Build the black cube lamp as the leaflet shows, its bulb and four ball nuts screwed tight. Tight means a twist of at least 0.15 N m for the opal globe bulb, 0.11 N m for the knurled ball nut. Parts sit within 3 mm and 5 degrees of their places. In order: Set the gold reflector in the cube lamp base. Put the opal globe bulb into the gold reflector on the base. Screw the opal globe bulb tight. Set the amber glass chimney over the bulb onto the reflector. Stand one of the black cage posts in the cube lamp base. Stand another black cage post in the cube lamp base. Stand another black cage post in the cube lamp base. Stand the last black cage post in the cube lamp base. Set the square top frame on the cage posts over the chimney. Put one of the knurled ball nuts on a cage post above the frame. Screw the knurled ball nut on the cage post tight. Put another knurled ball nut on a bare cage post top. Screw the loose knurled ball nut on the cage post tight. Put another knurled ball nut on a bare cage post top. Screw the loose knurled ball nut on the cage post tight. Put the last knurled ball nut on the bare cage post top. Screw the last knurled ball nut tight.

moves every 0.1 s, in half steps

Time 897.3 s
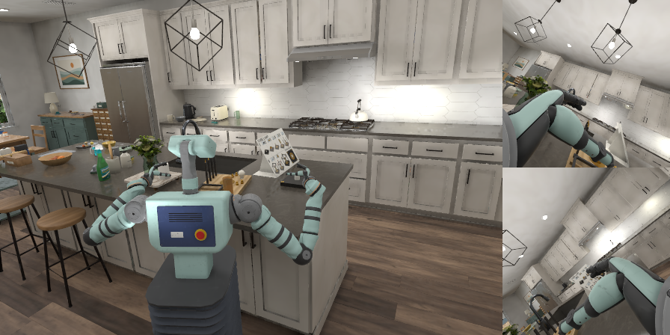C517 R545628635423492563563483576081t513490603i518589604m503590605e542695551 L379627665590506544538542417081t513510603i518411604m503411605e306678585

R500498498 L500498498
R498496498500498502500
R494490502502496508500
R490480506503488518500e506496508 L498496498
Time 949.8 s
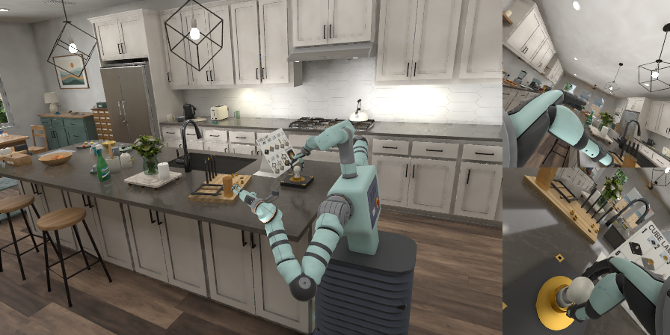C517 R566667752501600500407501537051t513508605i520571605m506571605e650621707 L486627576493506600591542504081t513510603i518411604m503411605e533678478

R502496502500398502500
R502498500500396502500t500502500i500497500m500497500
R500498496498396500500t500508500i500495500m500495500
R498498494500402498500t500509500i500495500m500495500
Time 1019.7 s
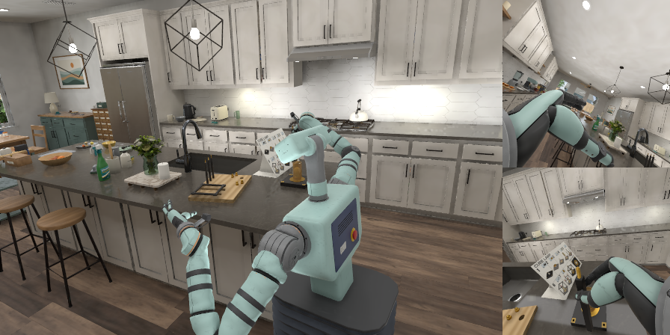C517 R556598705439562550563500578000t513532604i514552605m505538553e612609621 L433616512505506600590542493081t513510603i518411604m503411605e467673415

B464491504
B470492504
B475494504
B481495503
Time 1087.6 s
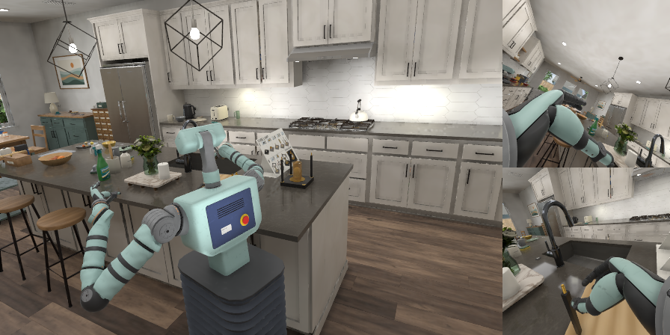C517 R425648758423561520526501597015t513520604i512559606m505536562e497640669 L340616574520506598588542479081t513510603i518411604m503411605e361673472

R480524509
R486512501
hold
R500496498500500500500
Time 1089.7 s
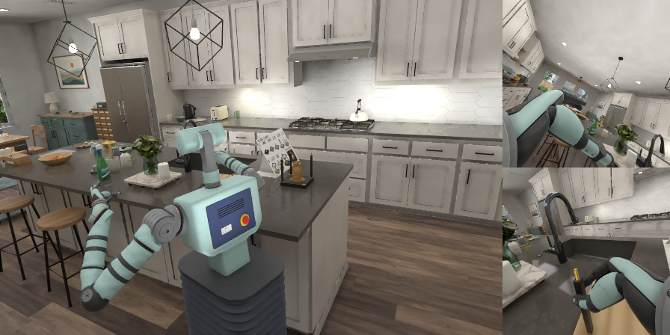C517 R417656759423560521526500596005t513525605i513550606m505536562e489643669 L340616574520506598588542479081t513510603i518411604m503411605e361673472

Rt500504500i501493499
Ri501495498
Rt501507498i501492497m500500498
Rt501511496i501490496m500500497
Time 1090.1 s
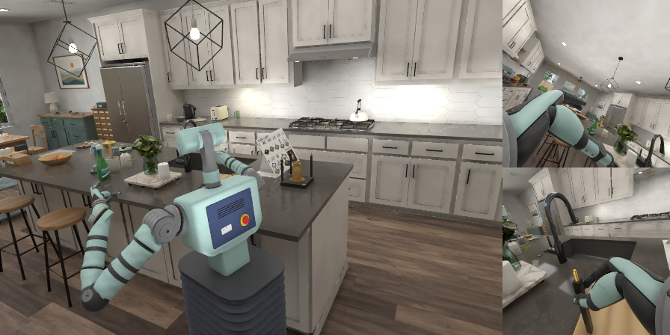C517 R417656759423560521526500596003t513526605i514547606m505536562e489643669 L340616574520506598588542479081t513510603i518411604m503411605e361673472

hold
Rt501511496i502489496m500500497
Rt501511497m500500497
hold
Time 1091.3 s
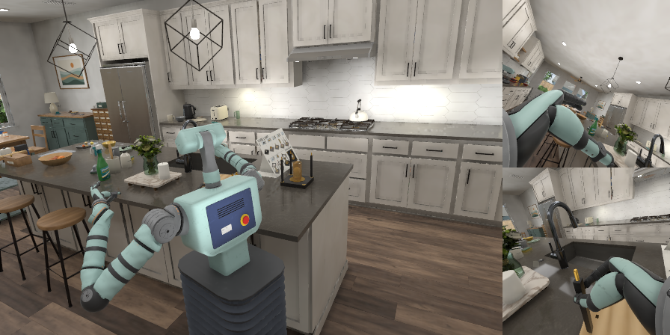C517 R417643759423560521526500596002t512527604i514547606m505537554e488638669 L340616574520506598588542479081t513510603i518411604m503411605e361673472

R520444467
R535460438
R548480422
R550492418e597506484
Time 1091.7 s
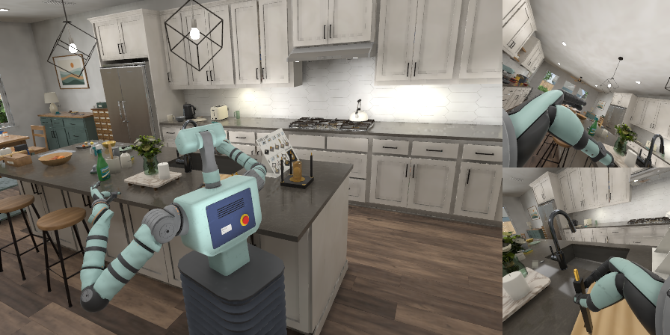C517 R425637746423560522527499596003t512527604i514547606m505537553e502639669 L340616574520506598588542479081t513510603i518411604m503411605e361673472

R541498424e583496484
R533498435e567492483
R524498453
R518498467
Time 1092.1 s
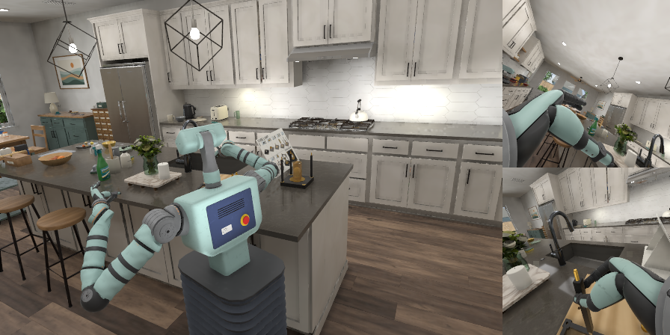C517 R432637734423560522527500596003t512527604i514547606m505537553e518637665 L340616574520506598588542479081t513510603i518411604m503411605e361673472

R509498480
hold
hold
R502498498
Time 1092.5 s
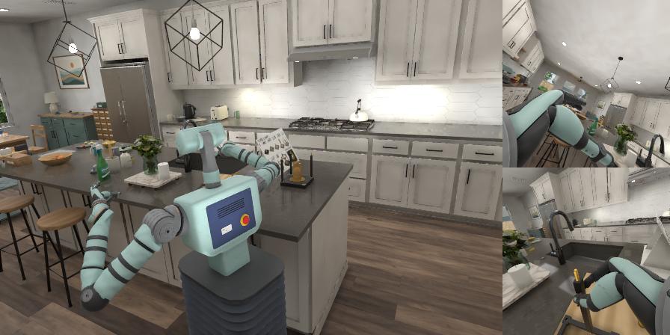C517 R432637733423560521527500596003t512527604i514547606m505537553e520637665 L340616574520506598588542479081t513510603i518411604m503411605e361673472

hold
B496499501
B488497502
B479495503
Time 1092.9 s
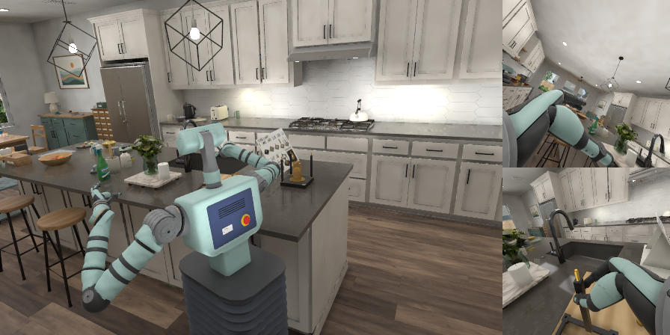C517 R434638732423561521526500597003t512527604i514547606m505537553e522637663 L342616572520506598589541479081t513510603i518411604m503411605e363673470

B471493504
B464490506
B457488507
B450487508
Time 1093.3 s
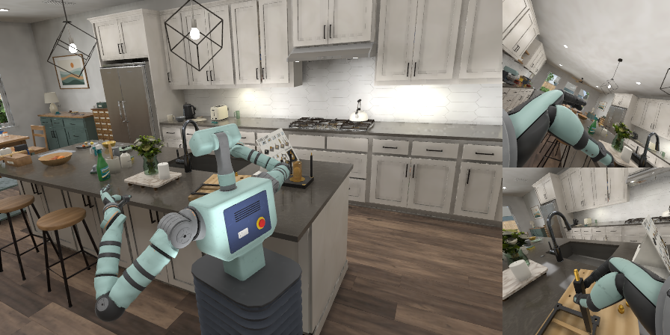C517 R446637722423560519524500597003t512527604i514547606m505537553e534637657 L358616561518506598589542481081t513510603i518411604m503411605e379673461

Rt503511497m500500499 B445486508
B441484509
B437483510
B434483511
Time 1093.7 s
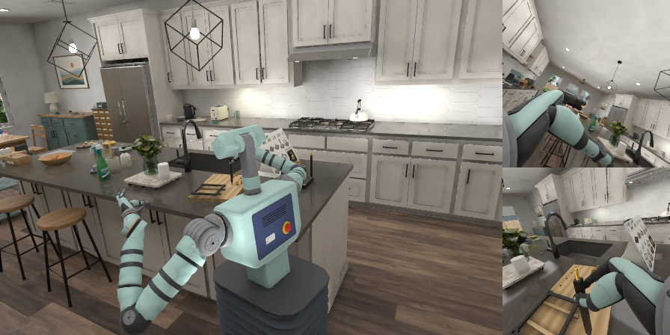C517 R465637708422560517521500598003t514527604i514547606m505537553e554637646 L381616545515506599589542484081t513510603i518411604m503411605e404673446

B433482511
B433482510
B434483510
B436483510
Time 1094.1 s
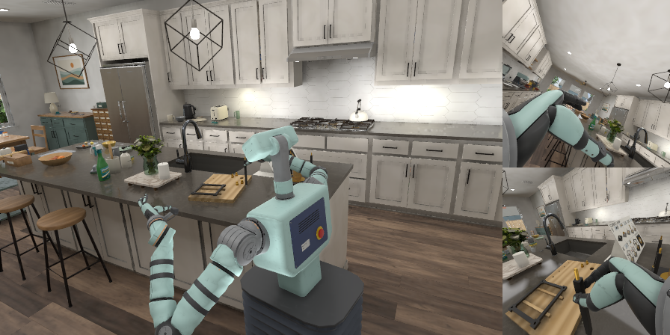C517 R487637694421560515518500598003t514527604i514547606m505537553e577637634 L408616527512506599590542487081t513510603i518411604m503411605e433673429

B439484510
B443485509
B448486508
B455488507
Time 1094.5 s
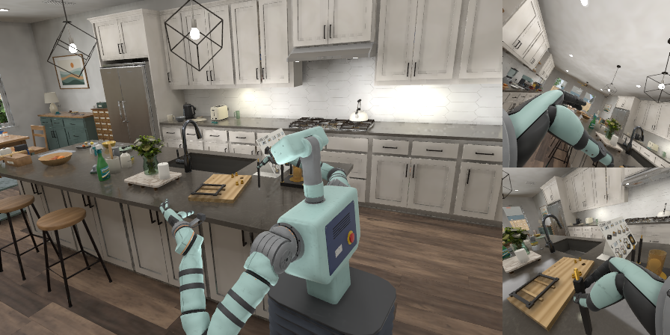C517 R505637682421560512516500599003t514527604i514547606m505537553e597637625 L431616514509506599590542489081t513510603i518411604m503411605e459673416

B462490506
B469492505
B476494503
B485496502
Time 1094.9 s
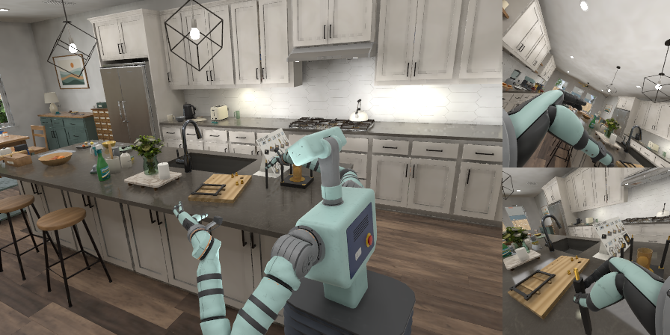C517 R514637676421560512514500599003t514527604i514547606m505537553e608637620 L442616507508506599590542490081t513510603i518411604m503411605e474673409

hold
B500494502
Rt501511497 B502484505
B503472508
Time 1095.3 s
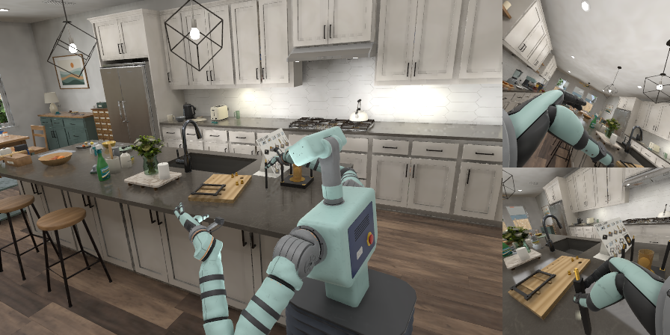C517 R513637678421561511513500599003t514527605i514547606m505537553e610637622 L443617508507505600591541491081t513510603i518411604m503411605e478673410

B505461511
B506451514
B506444517
B507439518
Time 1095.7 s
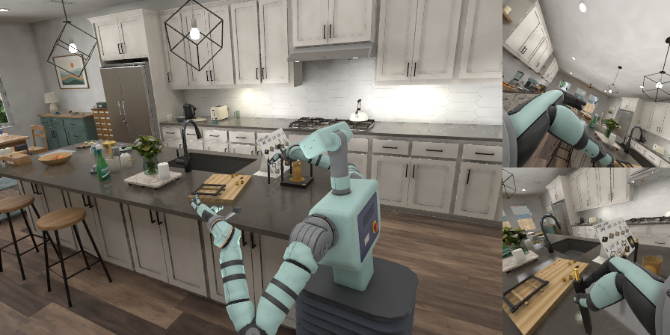C517 R518637697420560507509500600003t513527605i514547606m505537553e615637641 L456616523503506600591542495081t513510603i518411604m503411605e491673425

B508437519
B508438519
B507441517
B506446515
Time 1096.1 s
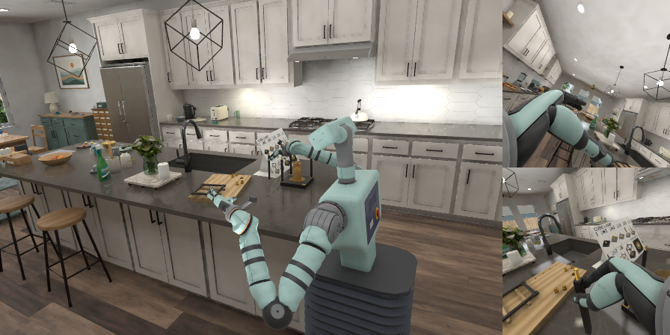C517 R520637717420560502503500600003t513527605i514547606m505537553e620637667 L467616541497506600591542500081t513510603i518411604m503411605e509673444

B505454514
B504464511
B503476507
B501488503
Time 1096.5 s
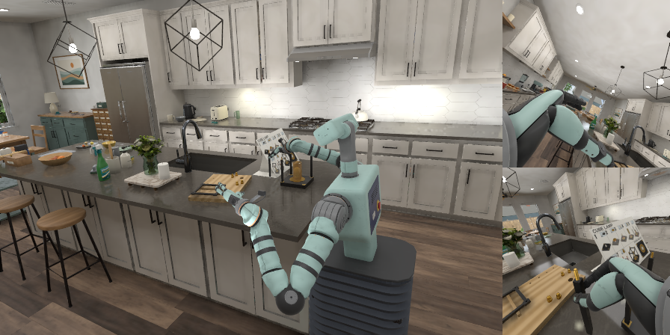C517 R520638728420560500500501600003t513527605i514547606m505537553e622637683 L473616551494506600591542503081t513510603i518411604m503411605e519673456

hold
hold
hold
hold
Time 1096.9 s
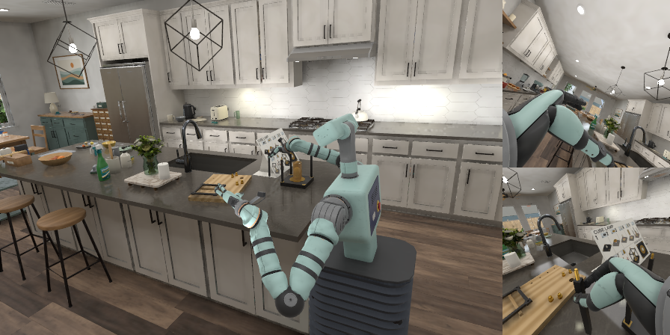C517 R520637727420560500500500600003t513527605i514547606m505537553e622637684 L472616549494506600591542503081t513510603i518411604m503411605e519673457

hold
hold
hold
hold
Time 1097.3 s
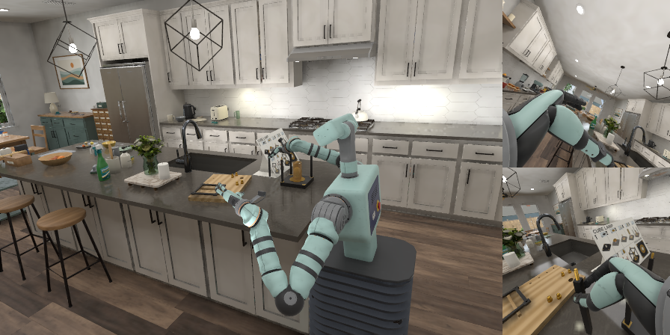C517 R520637728420560500501500600003t513527605i514547606m505537553e622637684 L472616550494506600591542503081t513510603i518411604m503411605e519673457

R516498495500504500500
R532502497500508500500
R552504498500514500500
R568506499500518500500
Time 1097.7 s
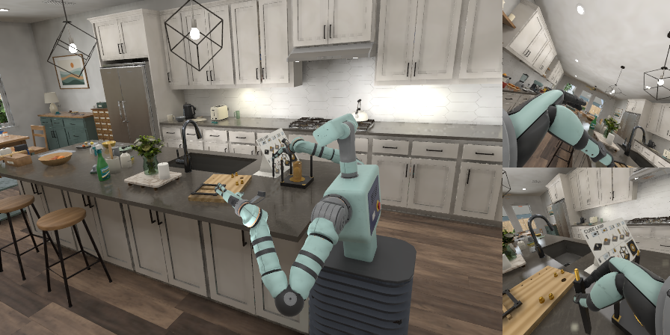C517 R528638728420560507509500600003t513527605i514547606m505537553e629635683 L472616550494506600591542503081t513510603i518411604m503411605e519673457

R584508498500522500500
R596510496500526500500
R600512495500528500500
R600512495500528498500e563506473
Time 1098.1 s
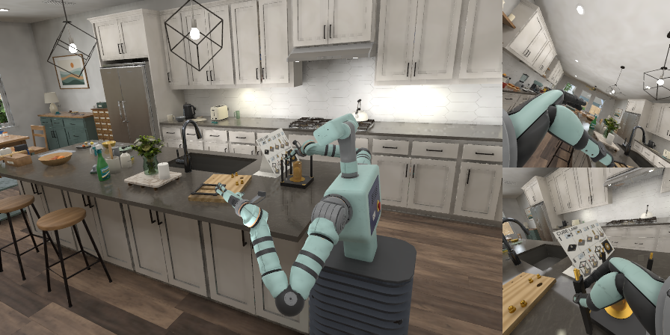C517 R549641728423560522527500596003t513527605i514547606m505537553e646629678 L473616550494506600591542503081t513510603i518411604m503411605e519673457

R600512497500528498500
R598514496498528500500
R588514498500526500500
R572512499500522498500
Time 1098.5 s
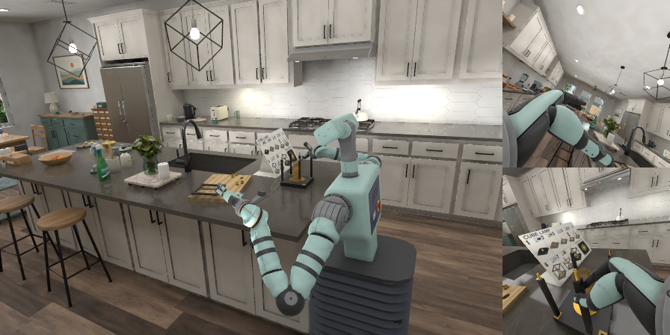C517 R569645728428560536545500589003t513527605i514547606m505537553e657638672 L473616550494506600591542503081t513510603i518411604m503411605e519673457

R546518498500514498500
R522524499
R508516500
hold
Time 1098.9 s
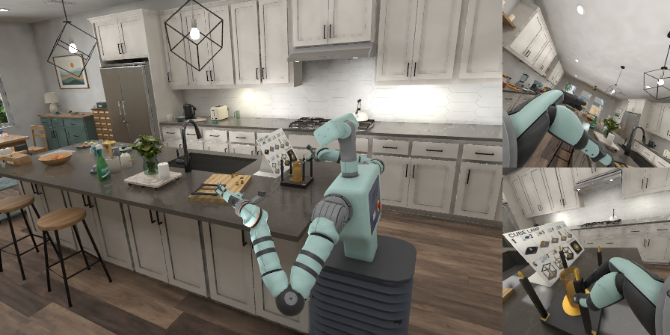C517 R573649728430560539549500587003t513527605i514547606m505537553e661643669 L472616550494506600591542503081t513510603i518411604m503411605e519673457

hold
R502496496
hold
hold
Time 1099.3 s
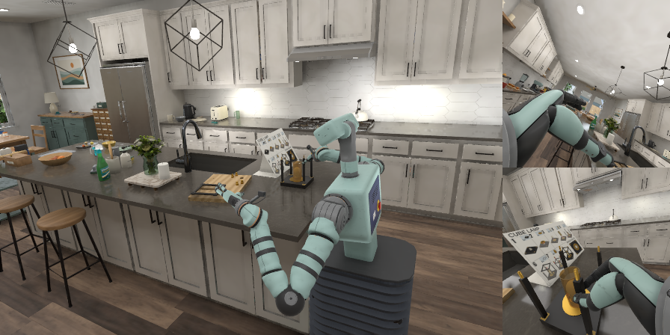C517 R573649728430560539549500587003t513527605i514547606m505537553e661643669 L472616550494506600591542503081t513510603i518411604m503411605e519673457

hold
R502498500
R504500500
R504502500
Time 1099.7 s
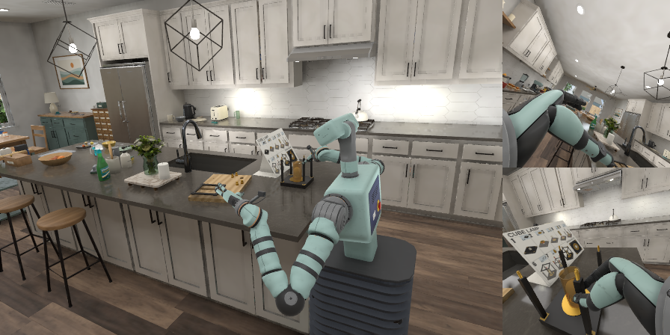C517 R574650728430560539549500587003t513527605i514547606m505537553e661643668 L472616550494506600591542503081t513510603i518411604m503411605e519673457

R502504498
R500506498
R500504498
R502502498
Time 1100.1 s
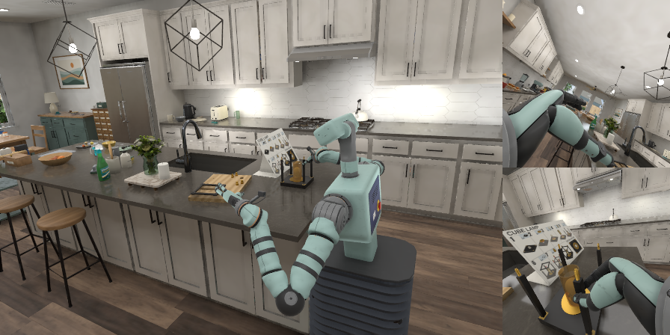C517 R574651728430560539549500587003t513527605i514547606m505537553e661644668 L472616550494506600591542503081t513510603i518411604m503411605e519673457

hold
hold
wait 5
R500500496
R500506494
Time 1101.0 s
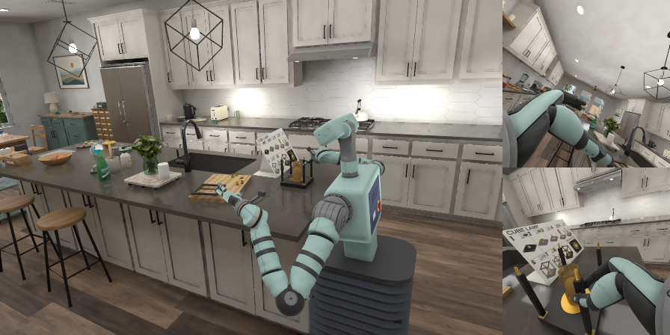C517 R574652728430560539549500587003t513527605i514547606m505537553e661644668 L472616550494506600591542503081t513510603i518411604m503411605e519673457

R500510496t500511497
R500510496e500500500
R502506496e502496500
R502504498t501508498i501492498
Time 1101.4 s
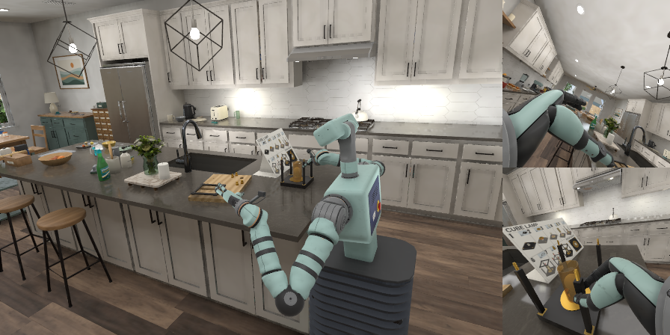C517 R573655728430560539549500587003t512527605i514547606m505537553e661645668 L472616550494506600591542503081t513510603i518411604m503411605e519673457

Rt500503499i500497499
R502500498t500499500i500500499
Rt500498500i500501500
Rt500498500i500502500
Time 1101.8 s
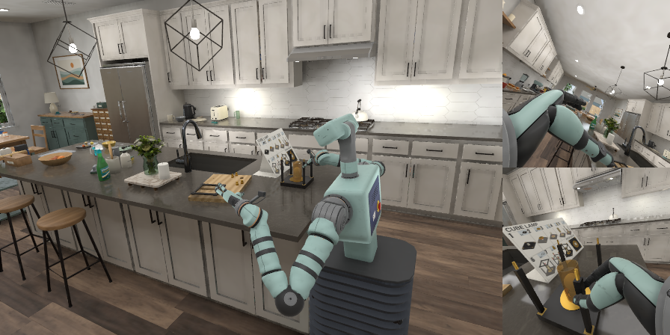C517 R574655728430560539549500587005t513525605i513549606m505537552e662645668 L472616550494506600591542503081t513510603i518411604m503411605e519673457

Rt500498500i500502500
R500496498t500495500i499507500m500500502
Rt500493500i499510500
Rt500496500m500500504
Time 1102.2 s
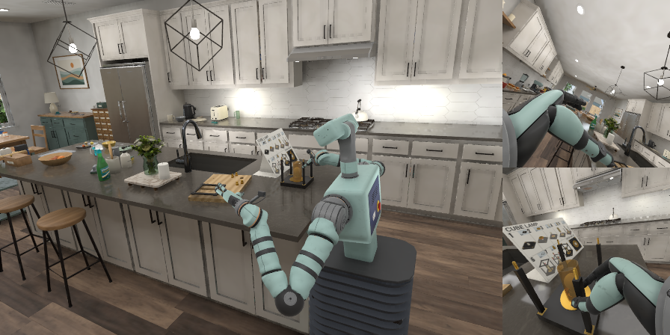C517 R573655728430560539549500587015t512520605i513556606m505537554e661645668 L472616550494506600591542503081t513510603i518411604m503411605e519673457

Rt500499500m500498505
Rm500499506
hold
Rm500501503
